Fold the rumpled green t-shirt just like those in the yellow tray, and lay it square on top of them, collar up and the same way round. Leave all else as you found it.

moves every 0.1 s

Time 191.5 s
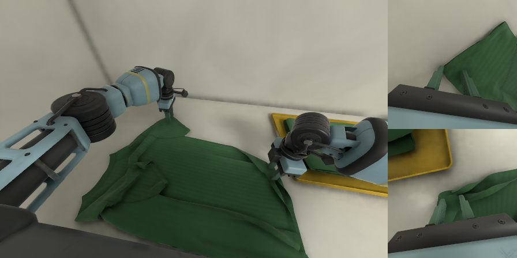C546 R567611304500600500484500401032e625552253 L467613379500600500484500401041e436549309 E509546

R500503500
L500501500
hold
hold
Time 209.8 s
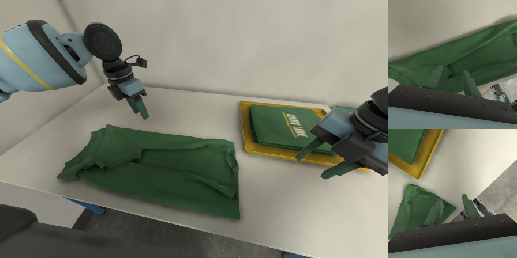C546 R565569287492600505562509422046e631537243 L454573338511599500576491436046e385531293 E509546

R486508495500490498500 L550504504500492502500e538491522
R485508495499490498500 L550504503500492502500
R484509495499490499500 L549506502499492502500
R483510495500490499500 L548507501500492501500
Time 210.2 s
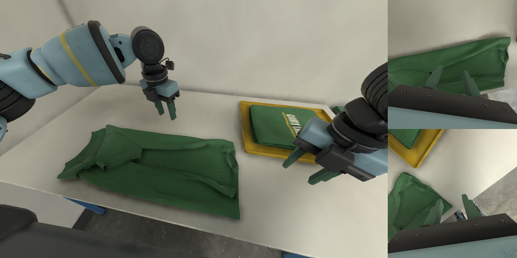C546 R558573285494600503574506433046e628538249 L476576339508600500584494446046e403529302 E509546

R482511494500490499500 L547507500500492501500e542497513
R482511494500490498500 L546507500500492502500
R482512494500490498500 L545507500500492502500
R482513494499490499500e490502514 L543508499500492502500
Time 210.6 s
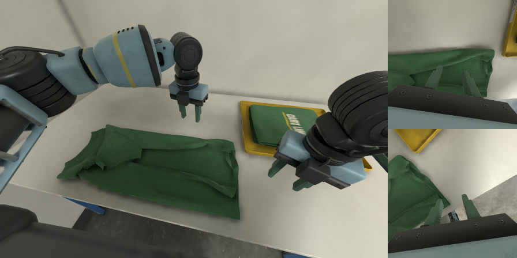C546 R550579282496600502583504445046e624540255 L497579339504600500590496457046e422528307 E509546

R482513494499490499500 L541509498500492502500
R482512494500490498500 L539510497500493501500
R482513494500491499500 L537510497500493501500e539501499
R482513495499491499500 L535509497500493501500
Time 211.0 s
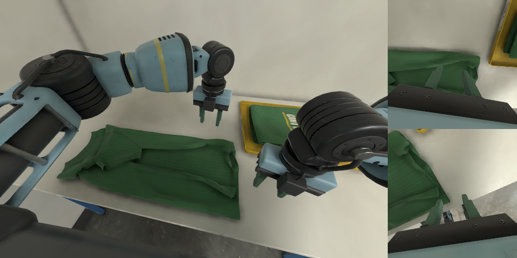C546 R542584280499600500591502458046e618541262 L514583338502600500595499468046e441530308 E509546

R483513495499491499500 L533509496500493501500
R484513495500492499500 L530511496500493501500
R484514495500492499500 L528512496500494501500
R484514495500491500500 L525515496501495500500
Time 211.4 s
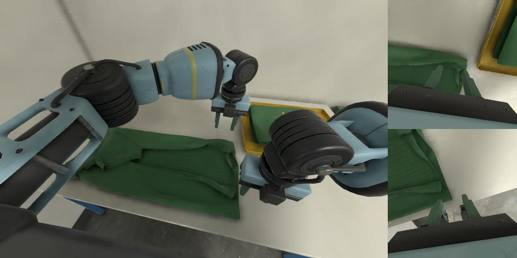C546 R534590278500600500595500470046e611544269 L527588336500600499597500477046e456532305 E509546

R485516496500491500500 L521520496501496500500
R486517496500491500500 L518522497500496500500
R488516497500493500500 L515521497500496500500
R490514497500494500500 L512517497
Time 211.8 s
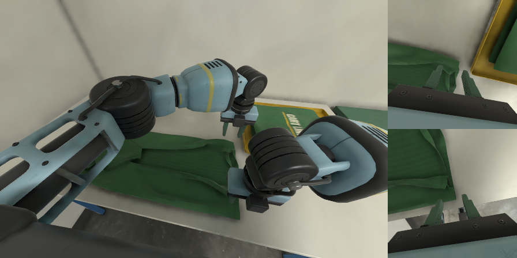C546 R529598276501600500598499482046e606549273 L535597334499600500599501483046e465538302 E509546

R494508498 L507510498500499500500
R498502499
hold
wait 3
R500500501
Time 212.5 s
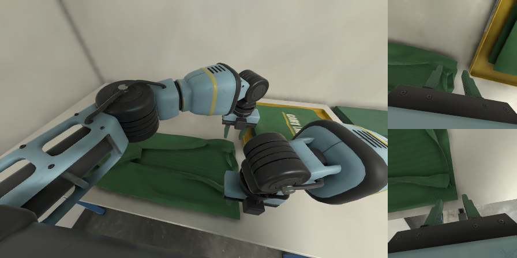C546 R527599276500600500599500484046e604550274 L536599334499600500599501484046e467540302 E509546

hold
hold
hold
R499505500500500501500e502500499 L500505500
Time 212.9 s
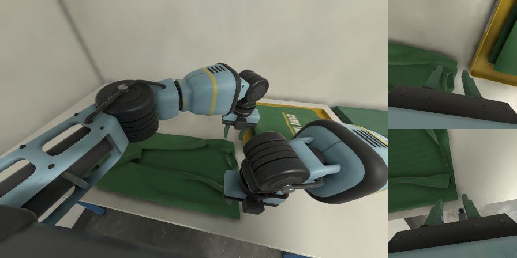C546 R527599276500600500599500484046e604550274 L536599334499600500599500484046e467540302 E509546

R499511500500500502500 L500512499501500501500
R499516499501500502500 L501517498501500502500e505505498
R499519499501500503500 L502519497500500503500e508506496
R498519499500500503500 L501520497500500503500
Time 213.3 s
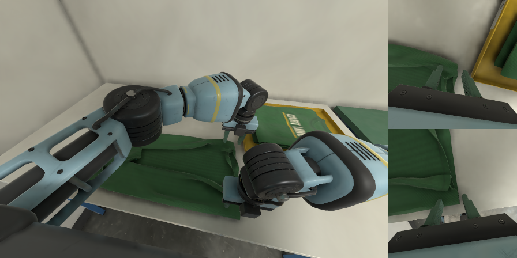C546 R527606276496600501599504484046e606554272 L536606333496600500599504484046e469542301 E509546

R498519499500500503500 L501520497501500503500
R498516500 L501517498
R499513499501500502500 L501514498500500501500
R499507499 L500508499500500501500
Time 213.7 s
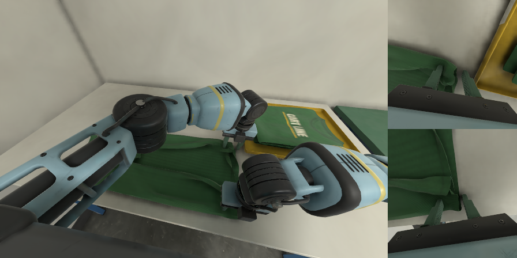C546 R526612276493600502598507484046e607559270 L537613332493600501598507484046e471546299 E509546

hold
hold
hold
R500503500499500499497 L500501500500500500497
L500501500500500500496
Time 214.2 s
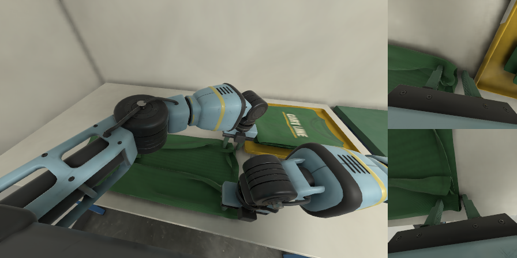C546 R526612276493600502598508484043e607559270 L536613332492600501598508484044e472546299 E509546

R501502499499500499497 L500502500500500499497
hold
R501503500500500499497 L501501500499500500497
hold
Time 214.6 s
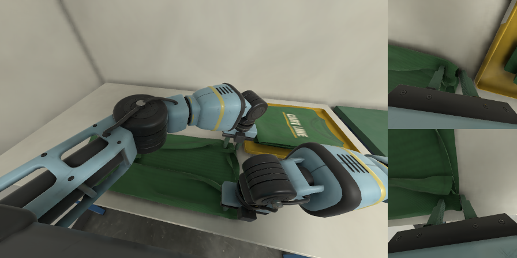C546 R526612276493600501598508484038e607559270 L536613332493600501598508484038e472546299 E509546

R502503500500500499497 L501502500500500500497
hold
R502503500499500499497 L501502499500500499497
hold
